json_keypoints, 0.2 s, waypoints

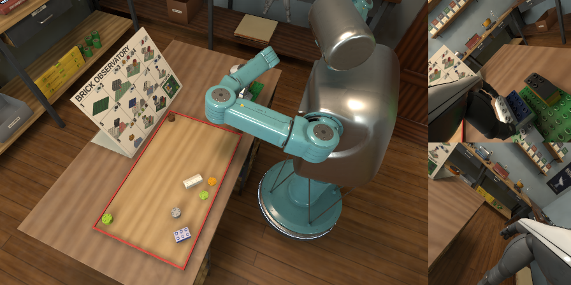R 419 -420 204, 0 0 -100, 98 -20 0, 96, tips 15 -12 123, 21 106 124, 4 106 125. L 460 -67 68, 0 -1 -100, -100 9 0, 39, tips 15 -10 124, 15 -83 125, 6 -45 63. Base. Camera 229 743 888, 21 -51 -83, -92 -40 1
{"right": {"points": [418.8, -420.6, 323.7, 361.9, -408.7, 203.8, 475.6, -431.8, 203.7], "thumb": [15.0, -12.0, 123.1], "index": [21.2, 105.6, 124.2], "middle": [4.0, 106.3, 125.3]}, "left": {"points": [460.2, -66.1, 188.1, 430.1, -64.1, 68.2, 489.2, -69.5, 67.9], "thumb": [15.4, -9.8, 124.1], "index": [15.3, -82.6, 125.3], "middle": [6.1, -45.5, 62.9]}, "base": [0.0, 0.0, 0.000]}

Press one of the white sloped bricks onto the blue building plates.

{"right": {"points": [419.3, -420.6, 324.2, 362.4, -408.7, 204.3, 476.1, -431.8, 204.2]}, "left": {"points": [460.3, -67.2, 187.8, 429.3, -63.8, 68.0, 489.4, -69.3, 67.6], "thumb": [15.4, -8.6, 124.1], "index": [15.3, -84.1, 125.3], "middle": [6.2, -45.5, 62.8]}}
